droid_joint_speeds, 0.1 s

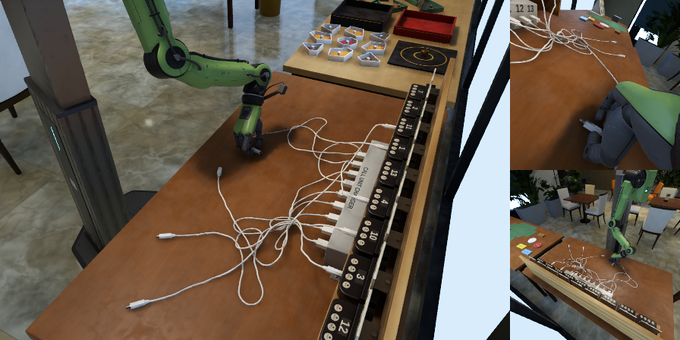R joints -4 24 74 -102 159, 254 -434 801, 5 -19 -98, -94 -33 1, 10, tips 17 29 106, 18 65 108, 6 44 74, -10 40 66. Torso joints 872. Base. Camera -367 -1137 1536, 50 57 -65, 75 -66 1

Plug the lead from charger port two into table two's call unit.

[0.00, 0.01, -0.02, 0.03, -0.02, 0.90, 0.000, 0.000, 0.000, 0.000, 0.000, 0.000, 0.000, 0.000, 0.000, 0.000, 0.000, 0.000, 0.000, 0.000, 0.000, 0.00]
